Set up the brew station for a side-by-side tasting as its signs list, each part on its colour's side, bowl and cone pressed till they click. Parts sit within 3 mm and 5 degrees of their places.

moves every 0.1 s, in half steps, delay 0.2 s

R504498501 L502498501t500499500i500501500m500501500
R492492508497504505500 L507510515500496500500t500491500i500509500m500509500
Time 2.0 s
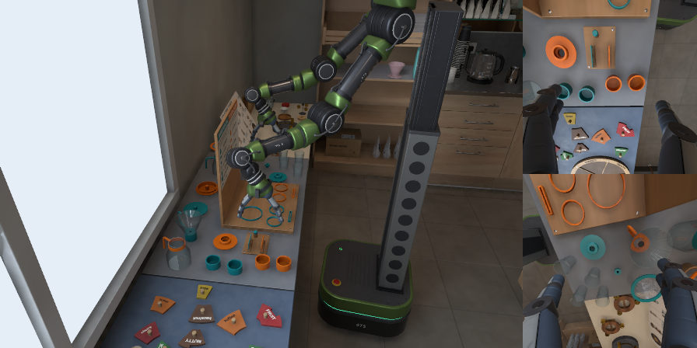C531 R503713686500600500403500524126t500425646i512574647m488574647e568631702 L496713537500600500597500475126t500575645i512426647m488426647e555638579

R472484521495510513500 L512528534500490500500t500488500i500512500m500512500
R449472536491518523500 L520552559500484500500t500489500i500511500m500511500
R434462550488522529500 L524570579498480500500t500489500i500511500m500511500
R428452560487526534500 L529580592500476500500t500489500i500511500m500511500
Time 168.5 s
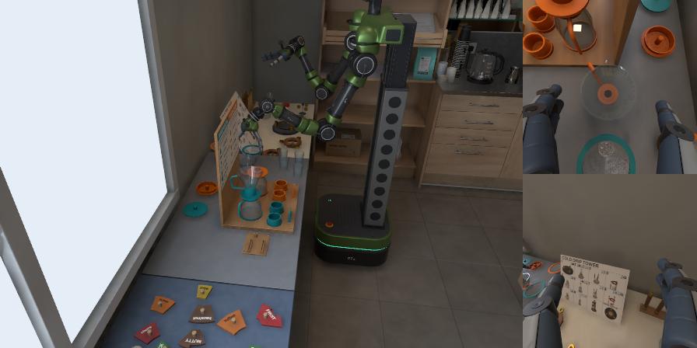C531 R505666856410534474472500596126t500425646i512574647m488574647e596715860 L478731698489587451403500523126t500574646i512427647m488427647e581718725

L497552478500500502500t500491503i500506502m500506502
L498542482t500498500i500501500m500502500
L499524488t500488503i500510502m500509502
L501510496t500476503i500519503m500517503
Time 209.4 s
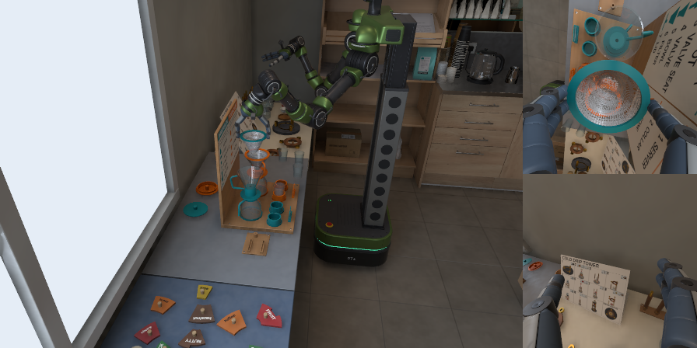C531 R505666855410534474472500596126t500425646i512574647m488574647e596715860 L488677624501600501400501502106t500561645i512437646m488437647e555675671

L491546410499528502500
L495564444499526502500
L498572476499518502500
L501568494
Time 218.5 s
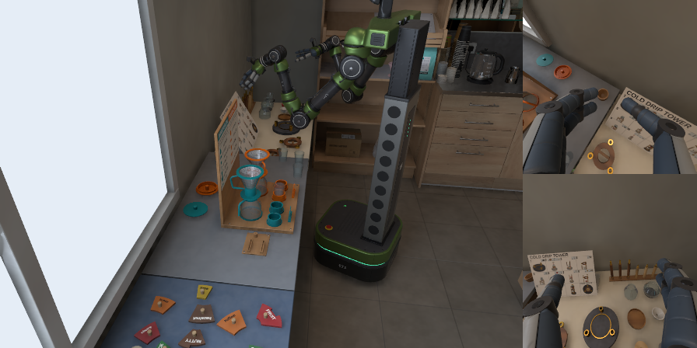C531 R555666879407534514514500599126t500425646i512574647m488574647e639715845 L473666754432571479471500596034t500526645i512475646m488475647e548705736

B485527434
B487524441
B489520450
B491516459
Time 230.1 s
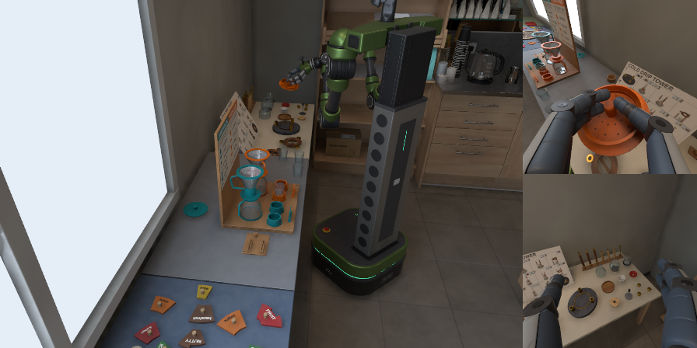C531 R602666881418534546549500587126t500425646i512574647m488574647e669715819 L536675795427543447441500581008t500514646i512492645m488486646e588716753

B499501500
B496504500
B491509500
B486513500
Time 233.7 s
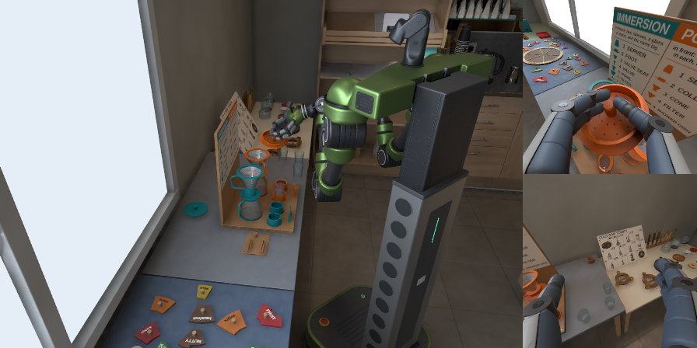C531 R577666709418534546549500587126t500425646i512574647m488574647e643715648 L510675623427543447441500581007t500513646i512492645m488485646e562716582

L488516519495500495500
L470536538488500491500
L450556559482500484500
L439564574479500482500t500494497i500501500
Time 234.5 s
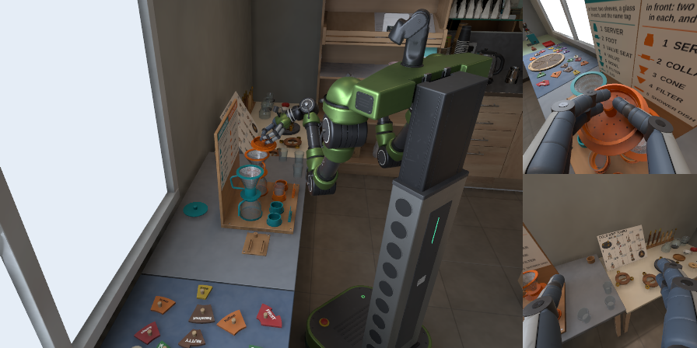C531 R577666709418534546549500587126t500425646i512574647m488574647e643715647 L498689639433543439442520579006t500512645i512493644m488485647e557712588

L481544523490502490500t500489495i500504498m500515494
L491520506
Lm500516494
Lt500494498i500497501m500513495
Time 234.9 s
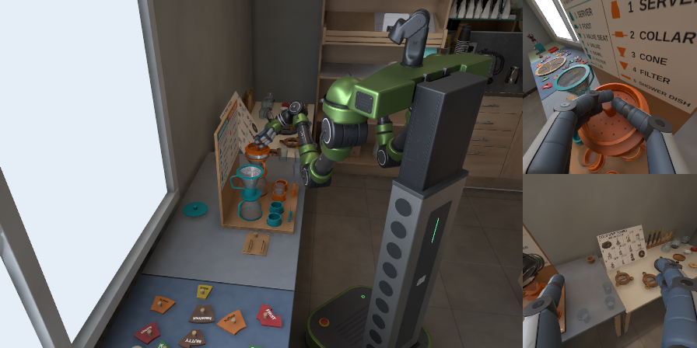C531 R577666709418534546549500587126t500425646i512574647m488574647e643715647 L492699648437542435444533576003t500511644i512497642m488484647e553707594

Lt500498500i500494503m500510497
hold
L500502498501500498500
L500504498501500496500m500509497
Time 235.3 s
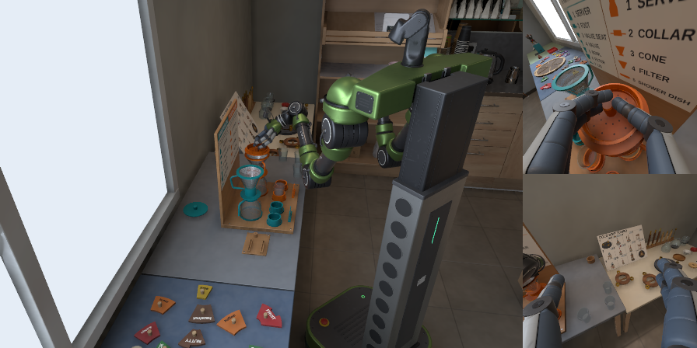C531 R577666709418534546549500587126t500425646i512574647m488574647e643715647 L492699648437542435444533576005t500512645i512494644m488484647e552707594

L500506498501500494500
L500508498501500494500
L500512498
L500516498
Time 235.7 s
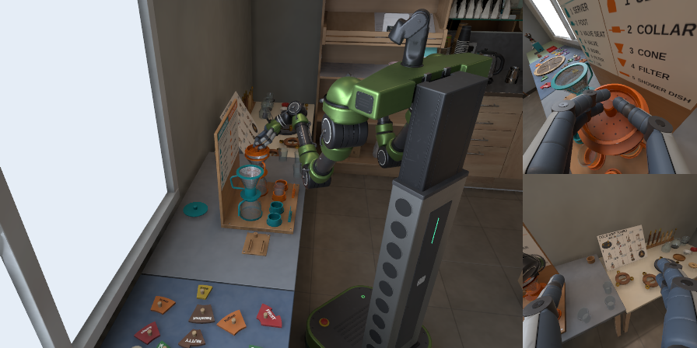C531 R577666709418534546549500587126t500425646i512574647m488574647e643715647 L492700648438544435445534576007t500513645i512492645m488485647e552707594

L500518498
L500518498
hold
hold
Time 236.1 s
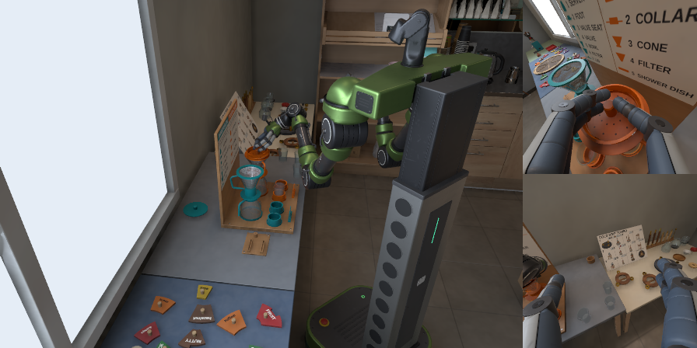C531 R577666709418534546549500587126t500425646i512574647m488574647e643715647 L492703648438545435446535576007t500513645i512492645m488485647e552708594

hold
L499500494t500493497i500502499m500510496
L498498492t500494497m500508497
L498496492t500498499i500501500m500503499
L499492494t500502501i500498501m500499500
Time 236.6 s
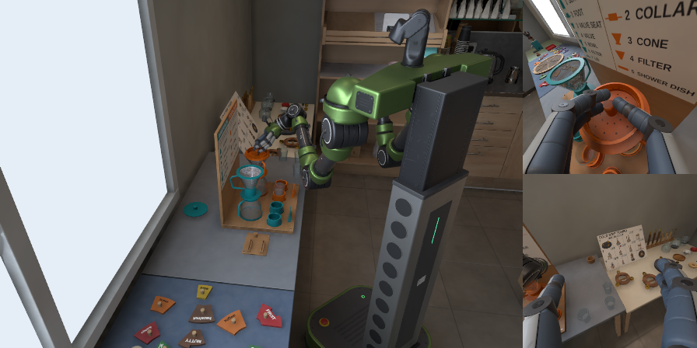C531 R577666709418534546549500587126t500425646i512574647m488574647e643715647 L492704648438545435446535576006t500512645i512493645m488485647e552708593

L499486496t500503501i500496501m500498500
L500484498t500504500i500495500m500497499
L500486498t500506500i500492500m500495500
Lt500507500i500491501m500497500
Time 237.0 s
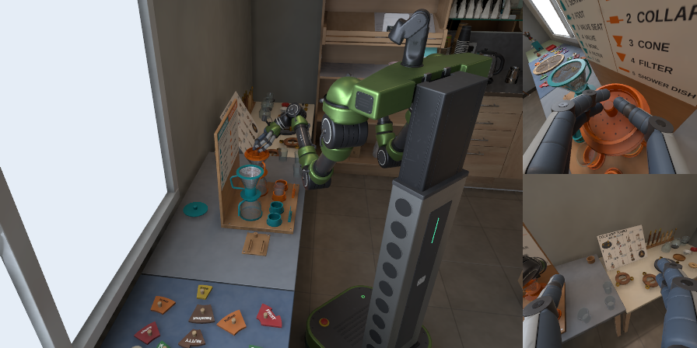C531 R577666709418534546549500587126t500425646i512574647m488574647e643715647 L492703648438545435446535576010t500514645i512491645m488483647e552708593

Li500492501m500498500
hold
Li500497501
hold
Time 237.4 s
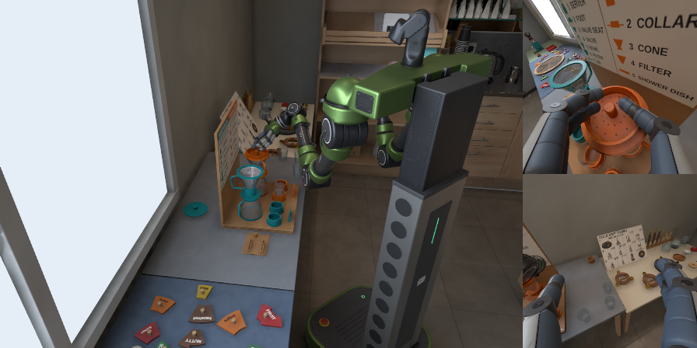C531 R577666709418534546549500587126t500425646i512574647m488574647e643715647 L492702648438545435446535576023t500521645i512482646m488480647e552708594

hold
Li500499500
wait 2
L513482505
L528466514
L540448515500496502500
L539444501499492502500t500504500i500496500m500496500
L521448456497488505500
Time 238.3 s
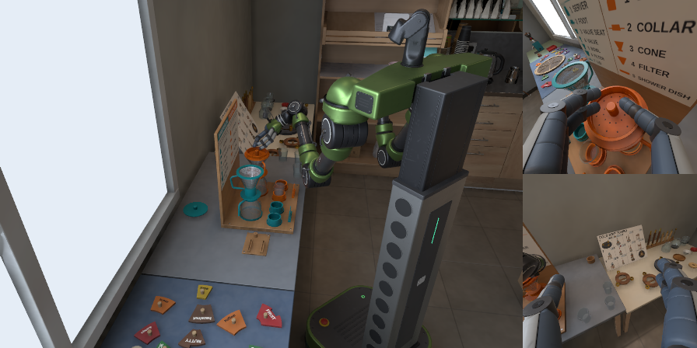C531 R577666709418534546549500587126t500425646i512574647m488574647e643715647 L494699649438545435446535576025t500522645i512480646m488479647e553706596

L496462413497488505500t500504500i500496500m500496500
L476478380497490503500
L464490371497494503500
L458500370
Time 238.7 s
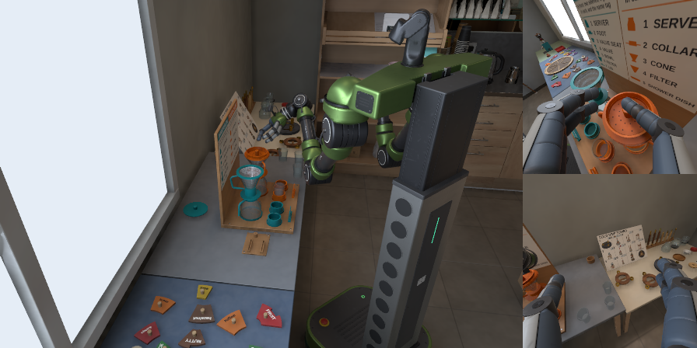C531 R577666709418534546549500587126t500425646i512574647m488574647e643715647 L498690644441543432441534573032t500525646i512476646m488476647e554706596

L456506373
L455510375498502500500
L451512376498504500500
L449516376500506502500
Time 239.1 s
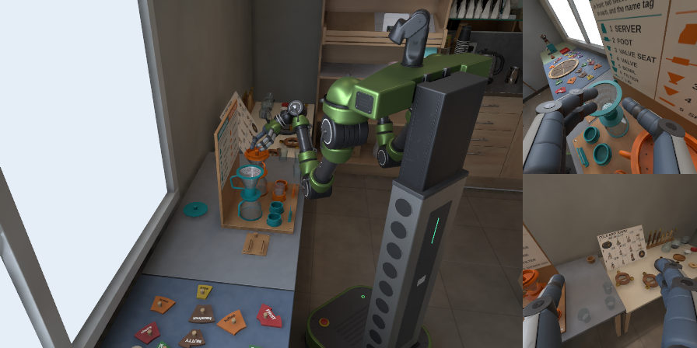C531 R577666709418534546549500587126t500425646i512574647m488574647e643715647 L491689620442541430439535571034t500526646i512475646m488475647e552714582

L447520377500508502500
L445524379500510500500
L444526382500512500500
L440528384500514500500
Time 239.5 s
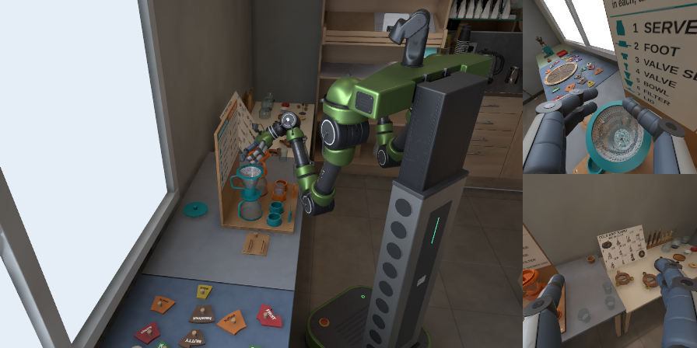C531 R577666709418534546549500587126t500425646i512574647m488574647e643715647 L481692598439541432441534573034t500526646i512475646m488475647e552721565

L440532384500516500500
L437536387500520500500
L437540389502522500500
L434542392502526500500
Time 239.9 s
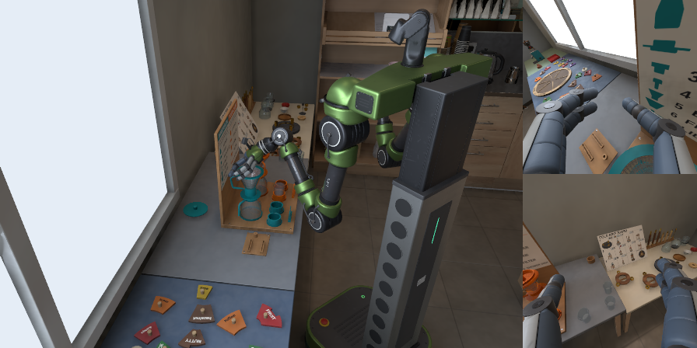C531 R577666709418534546549500587126t500425646i512574647m488574647e643715647 L470697578434541437448535578034t500526646i512475646m488475647e557725548

L431546395501530498500
L428552402501534498500
L425556408501538498500
L426560419502542500500
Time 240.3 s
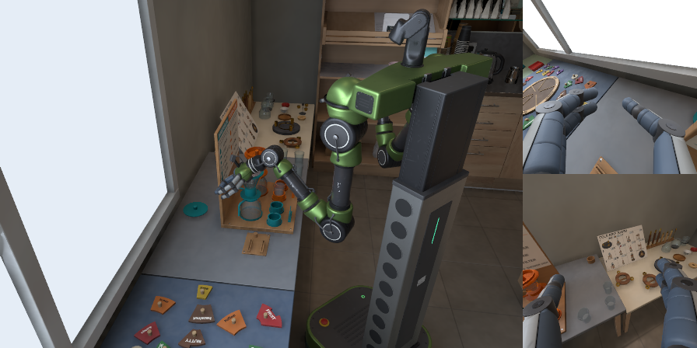C531 R577666709418534546549500587126t500425646i512574647m488574647e643715647 L459704561427543447459535584034t500526646i512475646m488475647e567725538

L429558432502544500500
L437556449502546500500
L443552466500546500500
L451550483500546500500
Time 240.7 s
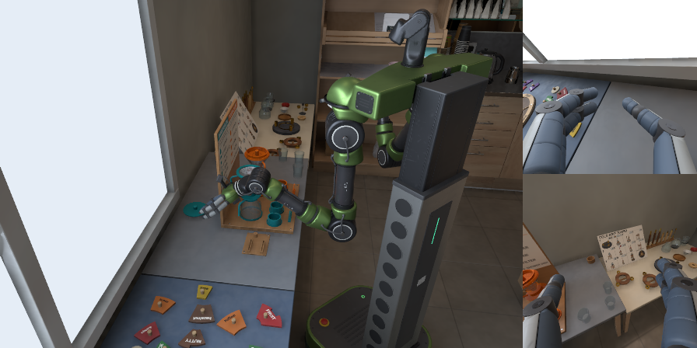C531 R577666709418534546549500587126t500425646i512574647m488574647e643715647 L444716544416544469484534592034t500526646i512475646m488475647e570725539

L456546498500546498500
L463544510501546498500
L468540522502546500500
L473538533502546500500
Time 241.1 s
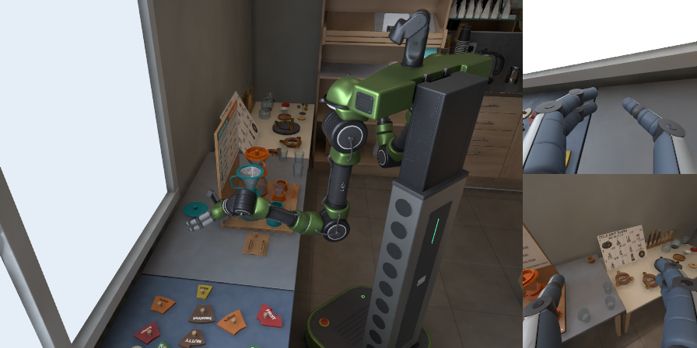C531 R577666709418534546549500587126t500425646i512574647m488574647e643715647 L434726541411545494511534593034t500526646i512475646m488475647e561725540

L477534544500546500500
L484532553500546500500
L488530562500546500500
L492528572500546500500
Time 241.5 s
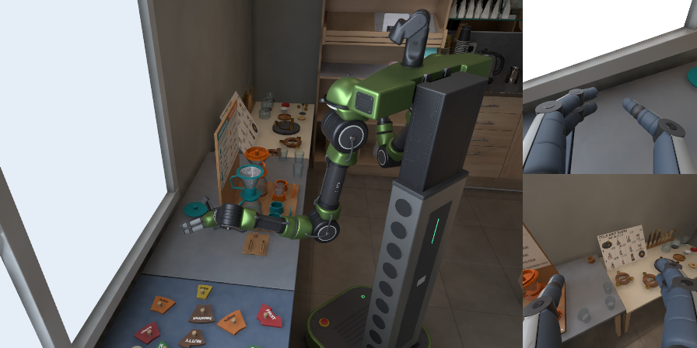C531 R577666709418534546549500587126t500425646i512574647m488574647e643715647 L429732546412545517534534588034t500526646i512475646m488475647e552725537

L496524579500546500500
L499522586500546500500
L501520592502546501500
L504518598502546501500
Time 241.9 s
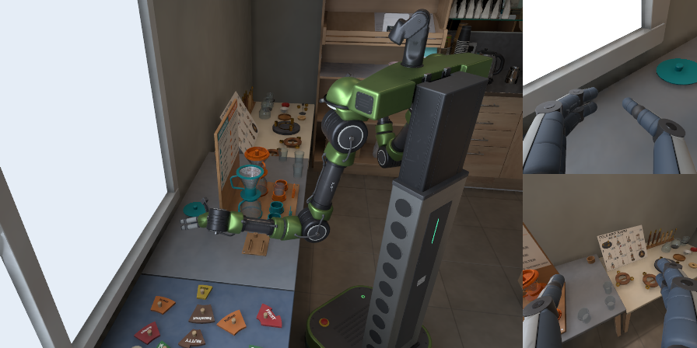C531 R577666709418534546549500587126t500425646i512574647m488574647e643715647 L426739560422545544560534572034t500526646i512475646m488475647e543723536

L507516601502548501500
L510514606502548501500
L511512608502546501500
L511510600502540501500
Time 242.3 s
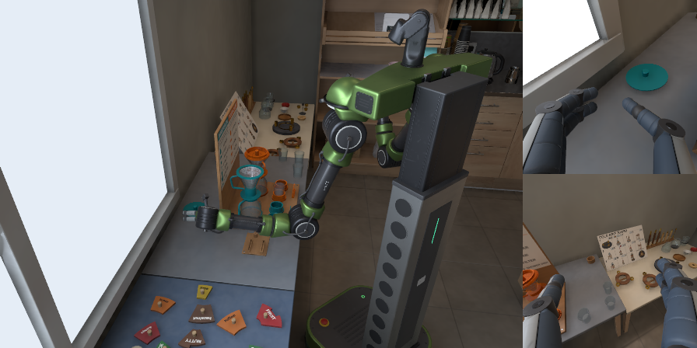C531 R577666709418534546549500587126t500425646i512574647m488574647e643715647 L427743578438544565578534552034t500526646i512475646m488475647e534721538

L511508582502532500500
L507504550500520500500
L505500521500510500500
hold
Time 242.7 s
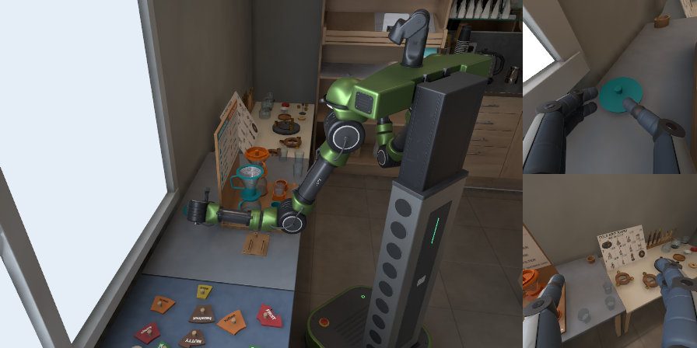C531 R576666709418534546549500587126t500425646i512574647m488574647e643715647 L429745597456542579589534531034t500526646i512475646m488475647e524717542

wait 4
L502498500
L504498501
hold
hold
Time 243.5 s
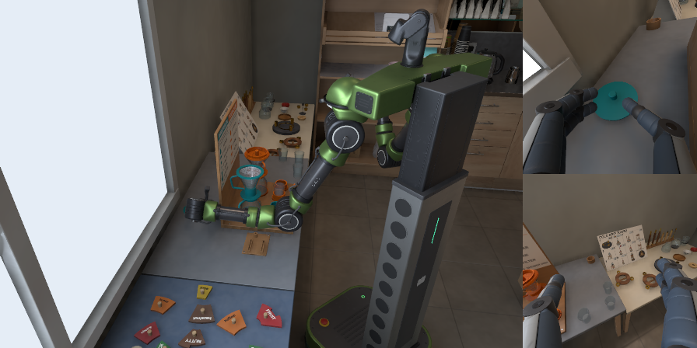C531 R577666709418534546549500587126t500425646i512574647m488574647e643715647 L430745600460543581590534527034t500526646i512475646m488475647e522716543

hold
L495510513t500496500i500504500m500504500
L488524527t500495500i500505500m500505500
L483536541t500495500m500505500
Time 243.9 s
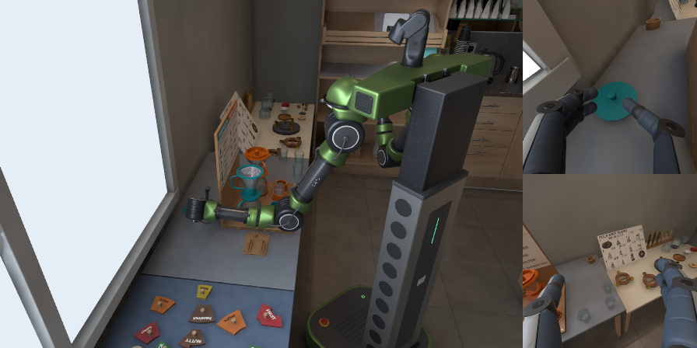C531 R577666709418534546549500587126t500425646i512574647m488574647e643715647 L430745600460542581590534527034t500526646i512475646m488475647e523716543

L479540544t500497499m500502499
L479540542t500492498i500506499m500506499
L482536539t500497499i500502499m500503499
L485530532t500493498i500506499m500506499
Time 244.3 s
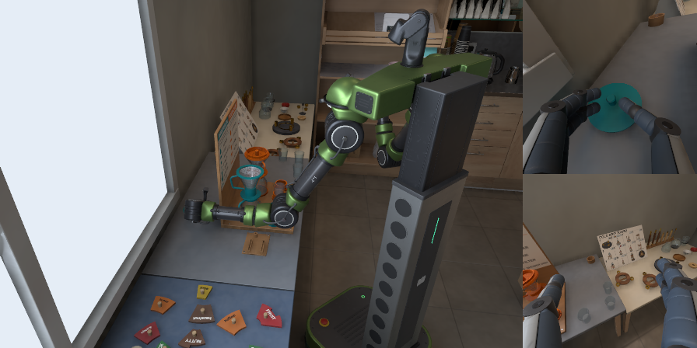C531 R576666709418534546549500587126t500425646i512574647m488574647e643715647 L427752607460542581590534527024t500521645i512480646m488480646e519714545

L489522525t500503501i500498501m500498501
L495512513
L499504504t500505502
hold
